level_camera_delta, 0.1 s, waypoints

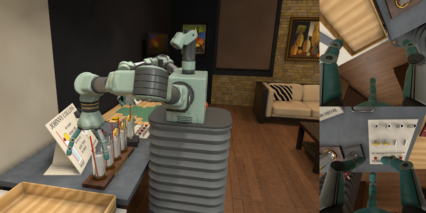R -224 433 1656, 2 100 -1, 68 -1 73, 46, tips 0 -31 146, 27 15 146, -26 15 146. L -240 398 855, 0 100 0, 21 0 98, 142, tips 0 82 147, 71 -41 147, -71 -41 147. Base. Camera 670, 0 26 97, 100 -1 0

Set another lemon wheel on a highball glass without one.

R500590560500500495501t500500500i499499500m500500500 L500500500500500500500 B500500500
